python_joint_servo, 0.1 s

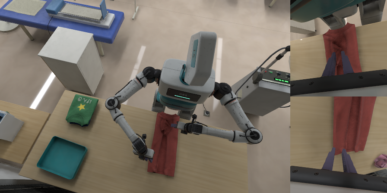R joints 78 38 -82 91 -94 71 -124, 538 -111 879, 14 32 -94, 6 94 33, 24. L joints 89 40 -104 130 -84 53 -94, 256 16 881, -23 -44 -87, -7 90 -44, 20. Torso joints 349. Base. Camera 680 -133 2100, -45 -9 -89, -25 97 2
right.servo_j([1.360, 0.667, -1.433, 1.588, -1.649, 1.235, -2.167])
right.gripper.move(0.024)
left.servo_j([1.557, 0.692, -1.818, 2.264, -1.464, 0.926, -1.648])
left.gripper.move(0.020)
torso.move(0.349)
base.move(0.000, 0.000, 0.000)

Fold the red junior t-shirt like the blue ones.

right.servo_j([1.363, 0.628, -1.419, 1.487, -1.583, 1.284, -2.116])
left.servo_j([1.532, 0.748, -1.826, 2.288, -1.487, 0.891, -1.684])
left.gripper.move(0.023)
